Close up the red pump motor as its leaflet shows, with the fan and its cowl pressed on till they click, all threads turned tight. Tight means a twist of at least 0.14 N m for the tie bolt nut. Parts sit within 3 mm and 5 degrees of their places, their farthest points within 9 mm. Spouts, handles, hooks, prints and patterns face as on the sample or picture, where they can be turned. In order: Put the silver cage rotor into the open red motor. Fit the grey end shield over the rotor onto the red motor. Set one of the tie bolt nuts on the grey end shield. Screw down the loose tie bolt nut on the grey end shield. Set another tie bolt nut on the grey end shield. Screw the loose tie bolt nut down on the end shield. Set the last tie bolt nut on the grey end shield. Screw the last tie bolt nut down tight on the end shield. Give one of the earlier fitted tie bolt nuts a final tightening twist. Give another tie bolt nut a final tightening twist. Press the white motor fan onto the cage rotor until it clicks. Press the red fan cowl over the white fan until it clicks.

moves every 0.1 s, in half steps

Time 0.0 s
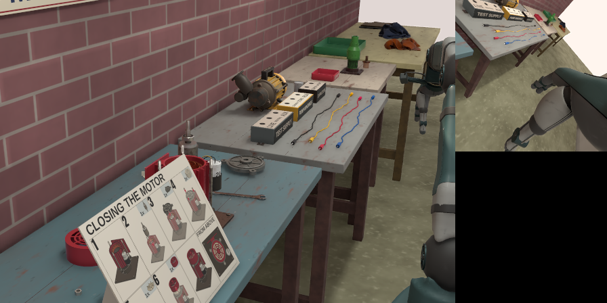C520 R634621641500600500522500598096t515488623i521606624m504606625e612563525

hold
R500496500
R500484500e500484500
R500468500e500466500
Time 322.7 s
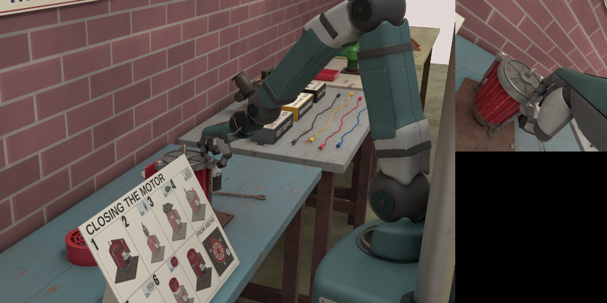C520 R492636595485597517434478572003t518534605i519559608m506543570e565531521

Rt500503500m500500497
Ri501496498m500500497
hold
Rm500500497
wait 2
Rt500502499i500499499m500500502
Rt500498500i500504500m500500504
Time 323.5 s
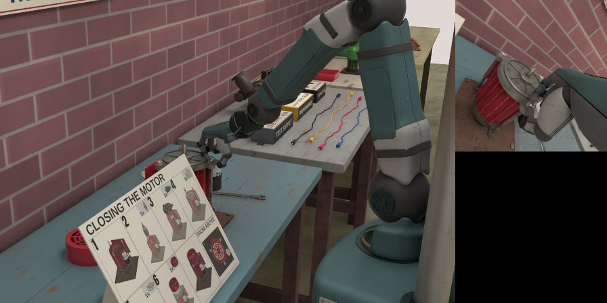C520 R492636595485598516434478572002t517534605i518560608m506543565e565531521

Rt499498500i501505500m500500504
Rt496498500i505503500m500500503
Rt492500501i508500501m500500502
Rt490501501i509498501m500500502
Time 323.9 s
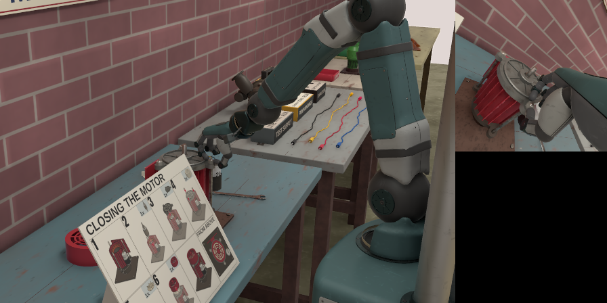C520 R492636596485597517434478572005t515532605i522562607m506543569e565532521

Rt492502501i506497501m500500502
Rt497503500i501496500
Rt503506500i498494500m500500501
Rt505507499i496493499m500500501
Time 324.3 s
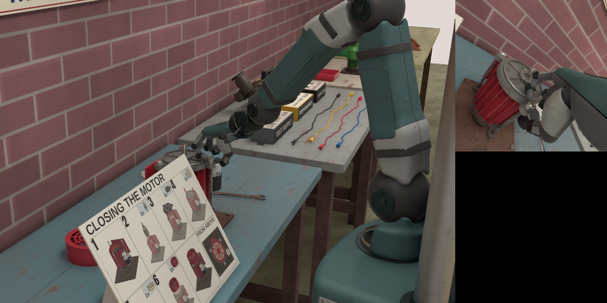C520 R492636596485597517434478572000t507536605i527557606m506543571e565532521

Rt506505499
Rm500500501
Rt506503499i496497498
Rt507503499
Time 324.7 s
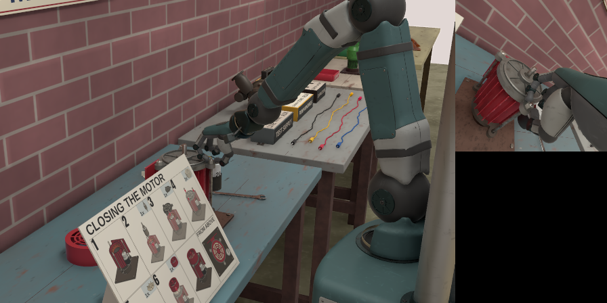C520 R492636596485597517434478572000t508537605i525556607m506543572e565532521

Rt508503498i496497498
Rt509503498i497497498
Rt509503498i497496498
R497506500502500501500i497496497
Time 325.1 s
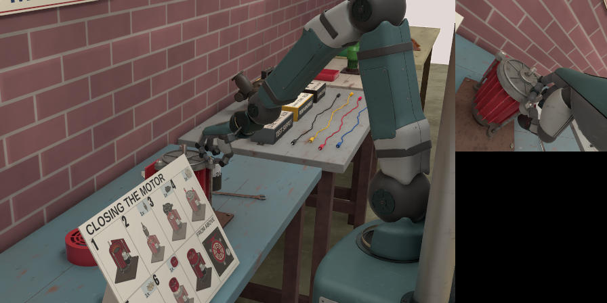C520 R492636596485598517434478572000t511536605i521559608m506543572e565532521

Rt509504499i498495498m500500501
Rt508498501i498501500
Rt508496500i499505500
Rt507496500
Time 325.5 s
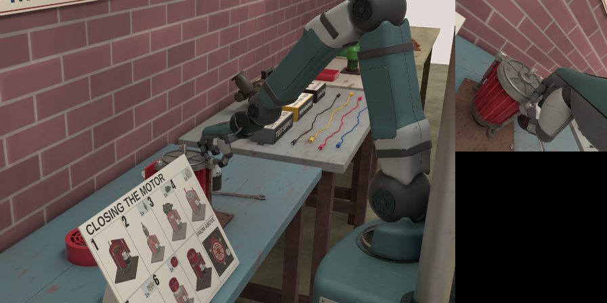C520 R492636595485597517434477572003t515534605i518561608m506543573e565531521

Rt501497500i503503500
Rt494499501i507502501
Rt489501501i509499501
Rt489502501i508497501
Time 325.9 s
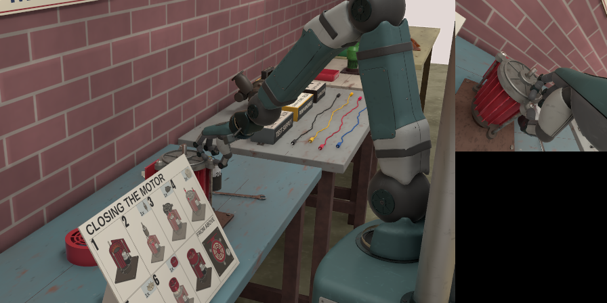C520 R491636595484597517434477572005t512532605i524562607m506543573e565532521

Rt495503500i504496500
Rt501505500i500495500
Rt505507499i497494499
Rt506506499i496494499
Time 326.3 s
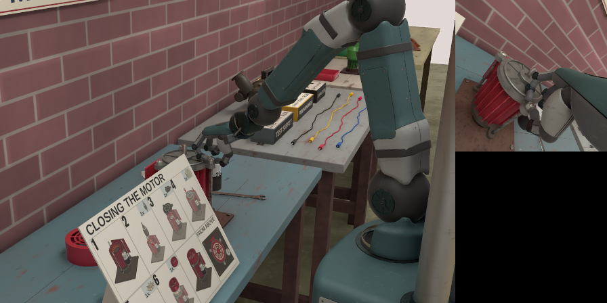C520 R492636595484597517434477572000t507537604i527556607m506543573e565532521

hold
Rt506504499i497497498
Ri496497498
Rt508503498
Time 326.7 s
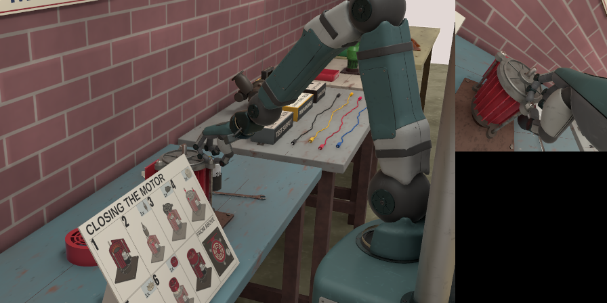C520 R492636595485597517434477572000t509537605i525556607m506543573e565532521

Rt508503498i496497498
Rt509503498i496497498
Rt509503498
hold
